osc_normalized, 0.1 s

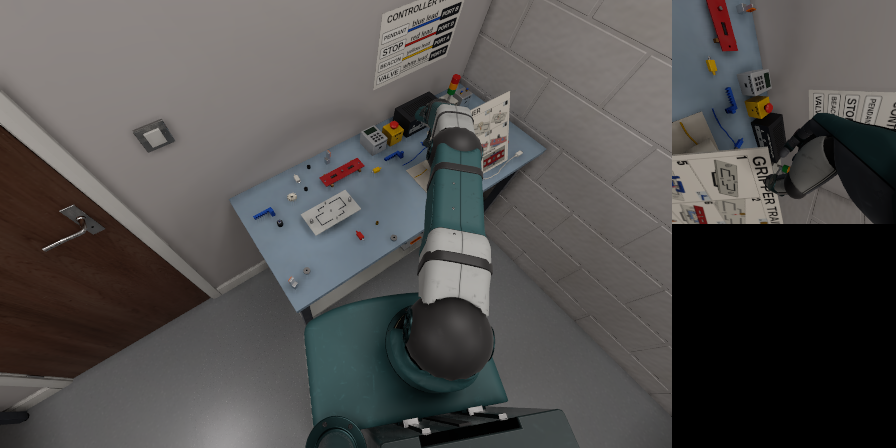R 801 -316 280, 18 -66 -73, 88 43 -17, 18, tips 15 24 124, 15 70 125, 6 43 74. Base. Camera 5 163 1091, 48 -8 -87, -15 -99 0

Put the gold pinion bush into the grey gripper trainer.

[0.006, 0.004, 0.020, 0.000, -0.001, 0.005, 0.63, 0.000, 0.000, 0.000, 0.000, 0.000, 0.000, 0.000, 0.000, 0.000, 0.000, 0.000, 0.000]
